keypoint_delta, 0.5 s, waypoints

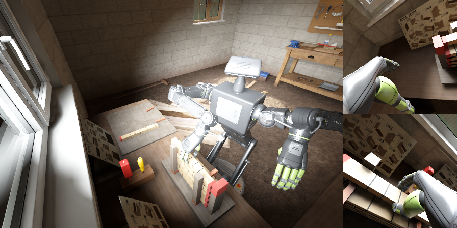R 76 643 501, 0 100 -1, -86 -1 -50, 30, tips 14 26 124, 23 71 125, 7 71 124, -11 43 56, -22 42 51. L 382 535 349, 0 100 0, 55 0 84, 96, tips 15 12 123, 21 -106 124, 4 -106 125, -13 -107 122, -28 -104 102. Base. Camera 896, -2 59 81, 100 3 0

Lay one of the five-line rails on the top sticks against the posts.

R500500500516500509486500492t500489500i500508500m500508500r500500503l500498502 L500500500 B500500500
